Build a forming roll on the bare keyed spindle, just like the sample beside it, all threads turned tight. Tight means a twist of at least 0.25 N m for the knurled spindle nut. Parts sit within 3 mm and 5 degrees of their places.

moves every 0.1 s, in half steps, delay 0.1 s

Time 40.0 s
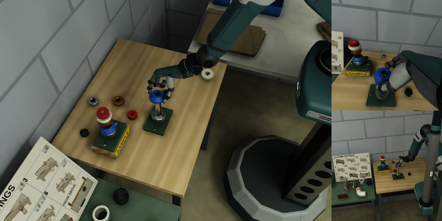C555 R487720417465582455421500562034t515512624i514578625m506545563e573602424

R500532500
R500538500t500520497
R502546501
R500558500
R500566500
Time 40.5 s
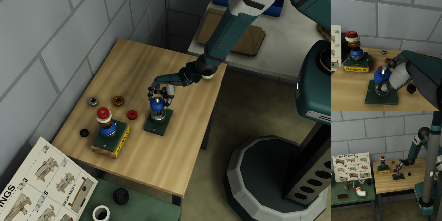C555 R487732416465582455421500562034t514512624i514578625m506545563e566610424

R502564501
R500554503
R502534501
R502518501
hold
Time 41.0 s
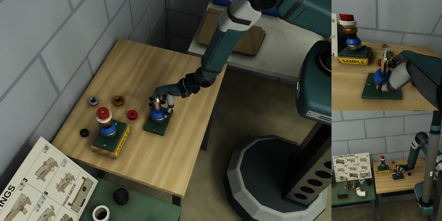C555 R487744416465582455421500562034t514512624i514578625m506545563e560620424

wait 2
R500500500t500510499i501490499
R500498500t499500500i500500501
Rt500498500i500502500
R499496502t500496500i500504500
R502492504504498495500t501493500i500508499m500499503
R504486508509492492500i500508500m500500506
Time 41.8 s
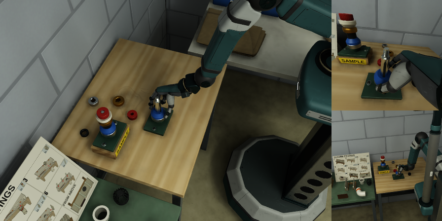C555 R487743417466583456421500561041t514507624i514583625m506544564e561619424

R508472519519484487500t501498500i501505500m500499507
R510462529528478482500m500500506
R513462541535468480500t500502500m500500505
R513468550541462479500
R512480554541458482500m500500502
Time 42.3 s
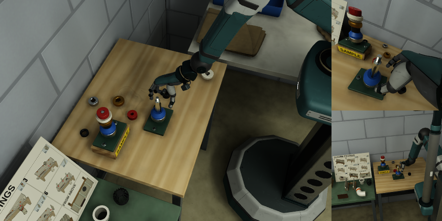C555 R491735426488596475409500541045t515506624i515588625m506544573e568609428

R513494557543456486500
R511510556542454490500
R511522550540454492500
R510528542537456496500
R507528532531464500500
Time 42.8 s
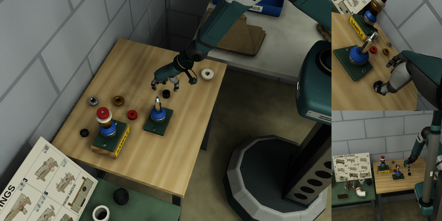C555 R494738441500599511400500500044t515506624i515588625m506544574e567610433

R505524519523476501500
R501516511513486500500
R501508506507492501500
hold
hold
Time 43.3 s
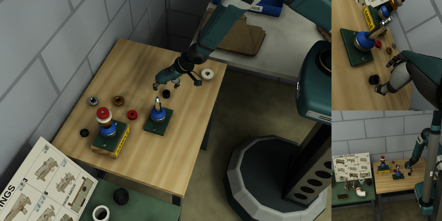C555 R495742444497597523401500486044t515506624i515588625m506544574e566612434

R500502500
hold
R500500500
Rt500506500i500494500
R502506501t500502500i500498500
R502516504t500508500i500492500m500500499
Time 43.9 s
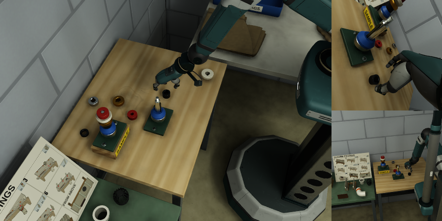C555 R495743444497597523401500486040t515509624i515584625m506544574e565613434

R499530507t500504500i500495500m500500501
R500540510502500501500t500504500i500495500
R500544510t500503500i500497500m500500501
R500542510500502500500t501500500
R499532507t501508499i501491499m500500498
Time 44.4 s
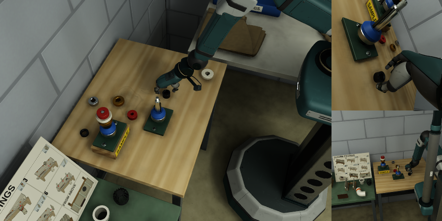C555 R495753447497597523401500487031t515514624i515578625m506544575e561621436

R502520504t500502500i500499500m500500499
R500508503t500506499i500494499
Rt499498500i499504500m500500501
hold
Rt500497501
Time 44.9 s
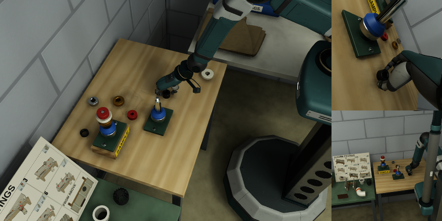C555 R495755448497597523401500487027t515518624i515576625m506544574e560623436

R500500500
hold
Rt500506500i500496500
hold
Rt500506500i500496501
Rt500505500i500496501
Rt500504500i500495500
